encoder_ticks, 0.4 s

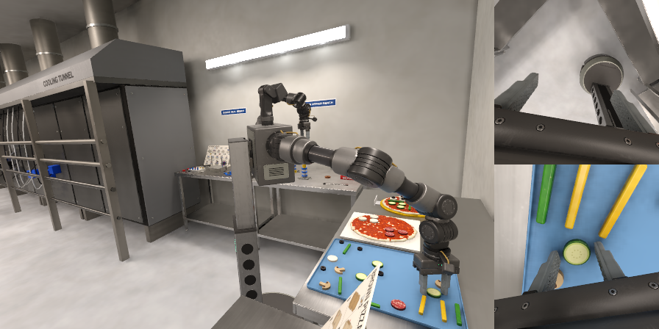R joints 84 66 -123 68 -53 11 17, 439 -643 18, 0 0 -100, -99 17 0, 52. L joints -11 136 21 124 -65 39 147, 378 415 411, 0 0 -100, 0 -100 0, 110. Torso joints 844. Base. Camera -178 -1303 624, 8 98 -20, 99 -10 -8
3001,2796,654,2825,1442,2169,2238,52,1925,3592,2292,3462,1311,2488,3717,110,844,0,0,2048

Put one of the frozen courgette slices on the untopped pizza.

3003,2797,654,2825,1441,2170,2236,35,1926,3592,2292,3462,1311,2488,3717,110,844,0,0,2048
